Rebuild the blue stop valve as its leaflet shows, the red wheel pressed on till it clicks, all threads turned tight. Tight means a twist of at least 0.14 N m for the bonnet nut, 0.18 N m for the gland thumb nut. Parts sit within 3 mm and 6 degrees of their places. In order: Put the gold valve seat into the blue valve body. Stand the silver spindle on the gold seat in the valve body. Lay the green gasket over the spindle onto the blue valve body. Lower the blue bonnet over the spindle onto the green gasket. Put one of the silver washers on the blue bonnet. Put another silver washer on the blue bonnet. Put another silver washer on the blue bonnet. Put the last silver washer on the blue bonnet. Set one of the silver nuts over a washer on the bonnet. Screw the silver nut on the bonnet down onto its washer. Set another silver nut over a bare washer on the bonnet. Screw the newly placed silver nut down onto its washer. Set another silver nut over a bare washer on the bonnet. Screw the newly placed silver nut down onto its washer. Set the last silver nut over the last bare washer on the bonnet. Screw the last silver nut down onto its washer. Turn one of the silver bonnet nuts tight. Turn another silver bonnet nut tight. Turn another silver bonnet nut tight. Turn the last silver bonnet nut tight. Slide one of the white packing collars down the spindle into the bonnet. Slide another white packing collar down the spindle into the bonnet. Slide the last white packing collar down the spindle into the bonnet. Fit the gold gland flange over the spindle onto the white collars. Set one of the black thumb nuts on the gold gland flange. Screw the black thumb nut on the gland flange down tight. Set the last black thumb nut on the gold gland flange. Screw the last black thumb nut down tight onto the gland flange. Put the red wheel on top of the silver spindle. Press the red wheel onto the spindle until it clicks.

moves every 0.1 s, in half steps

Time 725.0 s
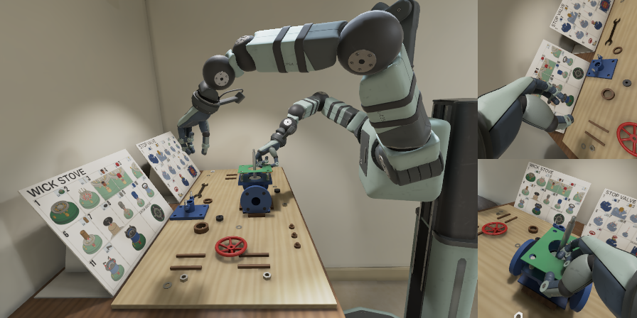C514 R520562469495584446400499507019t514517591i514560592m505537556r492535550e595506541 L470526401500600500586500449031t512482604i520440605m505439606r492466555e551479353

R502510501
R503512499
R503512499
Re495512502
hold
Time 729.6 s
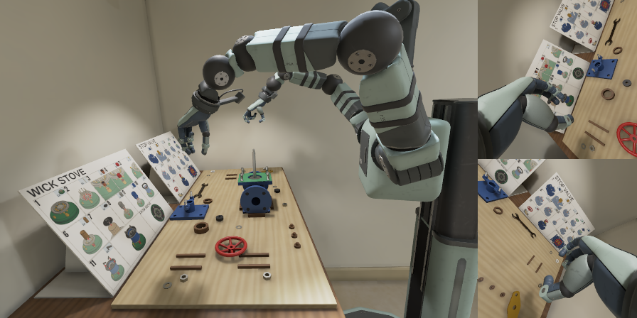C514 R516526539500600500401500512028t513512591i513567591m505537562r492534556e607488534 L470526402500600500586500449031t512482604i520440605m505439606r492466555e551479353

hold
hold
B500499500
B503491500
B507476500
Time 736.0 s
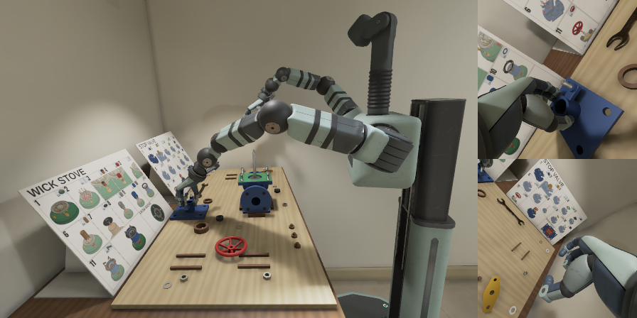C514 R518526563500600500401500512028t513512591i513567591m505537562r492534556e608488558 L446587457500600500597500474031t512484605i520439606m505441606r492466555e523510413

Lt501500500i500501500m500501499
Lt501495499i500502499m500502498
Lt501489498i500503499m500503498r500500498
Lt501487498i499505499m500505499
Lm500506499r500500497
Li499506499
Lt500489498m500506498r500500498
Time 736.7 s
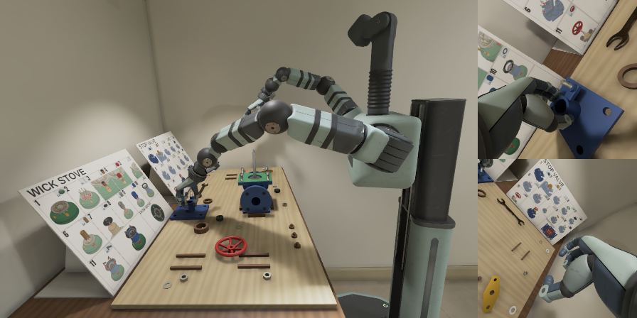C514 R518526563500600500401500512028t513512591i513567591m505537562r492534556e608488558 L446587457500600500597500474029t513483604i520440605m505442605r492466552e523510413

Lr500500498
Lt501483496i499508498m500508497r500500498
Lt503466487i498517495m500516493r500499498
Lt507452472i497526490m499525487
Lt508450468i497528488m499526486r500499498
Lt508450467i497529487m498528485
Lr500499498
hold
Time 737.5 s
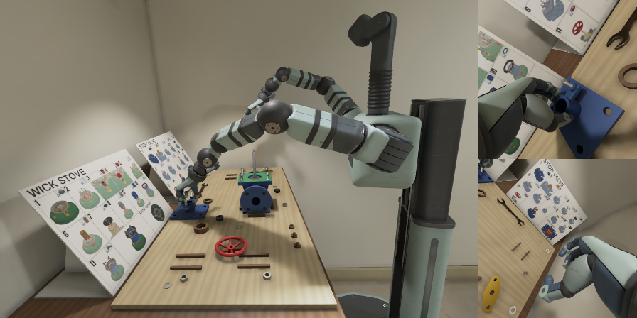C514 R518526563500600500401500512028t513512591i513567591m505537562r492534556e608488558 L446587457500600500597500474027t513481604i521441605m506442605r492465548e523510413

Lr500504503
Lr500505503
hold
hold
hold
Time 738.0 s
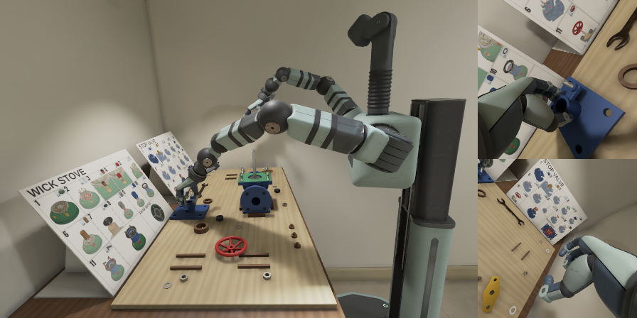C514 R518526563500600500401500512028t513512591i513567591m505537562r492534556e608488558 L446587457500600500597500474027t513480604i522441605m506442605r492469550e523510413

hold
hold
hold
hold
hold
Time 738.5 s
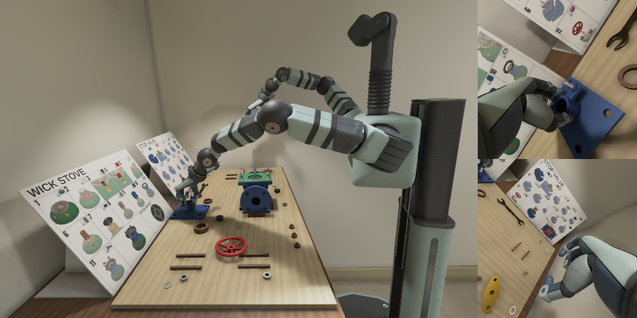C514 R518526563500600500401500512028t513512591i513567591m505537562r492534556e608488558 L446587457500600500597500474027t512480604i522441605m506442605r492469550e523510413

L503482499
L501466498
L501448498
L504432500
L522418500e513468490
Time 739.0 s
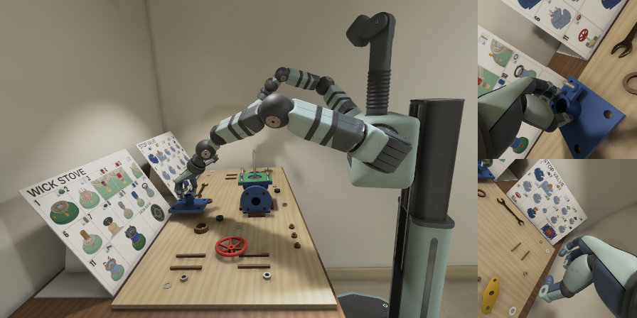C514 R517526563500600500401500512028t513512591i513567591m505537562r492534556e608488558 L447578457500600499597500474026t512480604i522441605m506442606r492469550e525506412

L536416501e517460483
L548416500e524450482
L558416501e531444482
L561412503e535444484
L563412504e538448485
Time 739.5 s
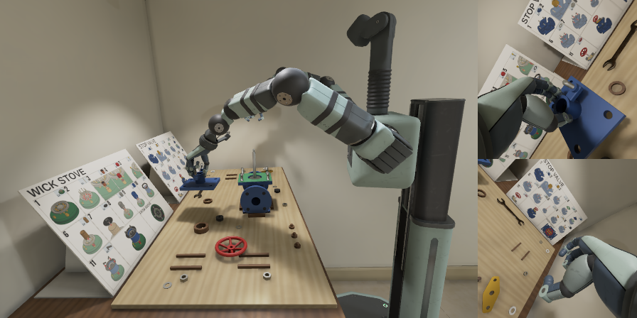C514 R517526563500600500401500512028t513512591i513567591m505537562r492534556e608487558 L460558458500600500596500474026t512480604i522441605m506442606r492469550e533491406

L562412501e540452486
L562412501e541454488
L562410501e542456491
L564412502e544458492
L563414504e545462494
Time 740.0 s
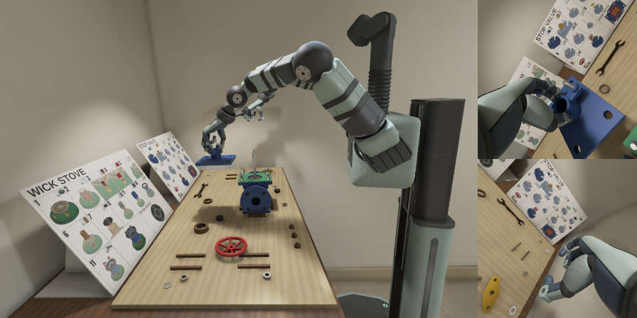C514 R517526563500600500401500512028t513512591i513567591m505537562r492534556e608487558 L477536459500600500596500474026t512480604i522441605m506442606r492469550e545479401

L561416503e546466499
L559432504e539472498
L554454504e531480497
L543482504e519490497
L532500502e508496497
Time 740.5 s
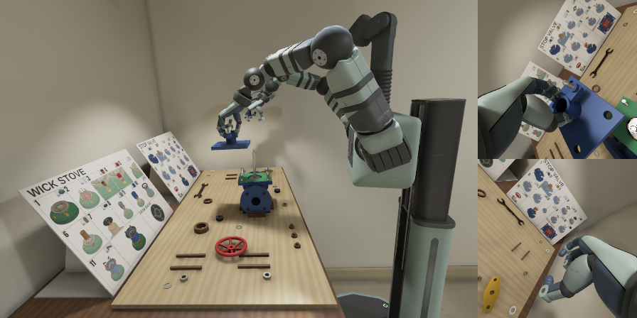C514 R518526563500600500401500512028t513512591i513567591m505537562r492534556e608488558 L490526461500600500596500474026t511480604i522441605m506442606r492469550e554472399

L517504500
hold
hold
L503490497502500501500
hold
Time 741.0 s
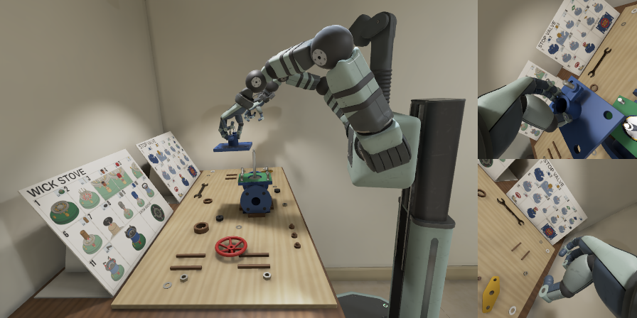C514 R517526563500600500401500512028t513512591i513567591m505537562r492534556e608488558 L491528461500600500597500474026t511480604i522441605m506442606r492469550e554472398

hold
hold
hold
L521490506500496500500
L540490514500494500500
L557492518499492502500
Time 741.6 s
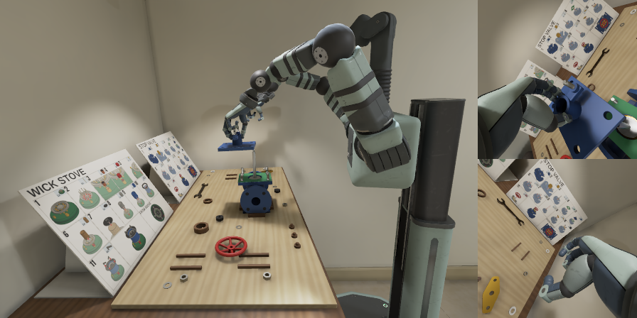C514 R517526563500600500401500512028t513512591i513567591m505537562r492534556e608488558 L496528463500600500597500477026t511480604i522441605m506442606r492469550e556471399

L565492520499490502500
L563492521500490500500
L554492517502492501500
L535502510499494502500
L516508502
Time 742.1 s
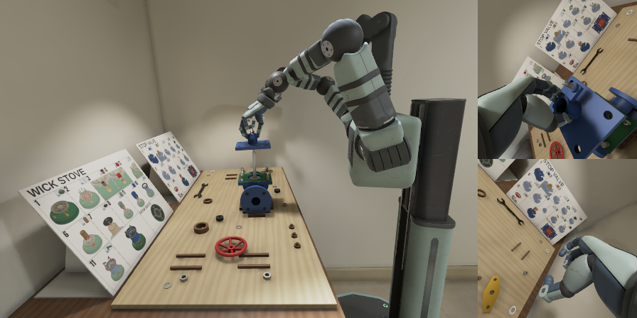C514 R518526563500600500401500512028t513512591i513567591m505537562r492534556e608488558 L509529468499600499599501484026t511480604i522441605m506442606r492469550e562468403

L507512498
L503510497
L503502497
hold
hold
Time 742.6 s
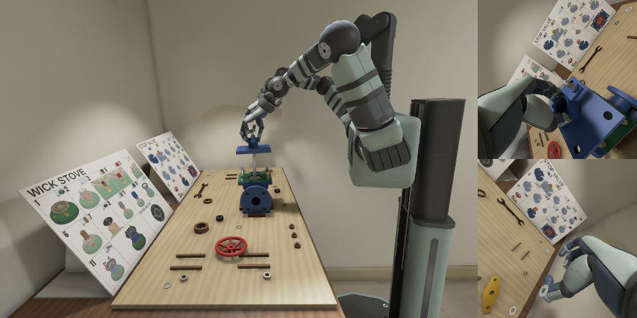C514 R517526563500600500401500512028t513512591i513567591m505537562r492534556e608488558 L510533468499600499599501484026t511480604i522441605m506442606r492469550e561468404

hold
L501492496
L501496496
L503500497
L503502497
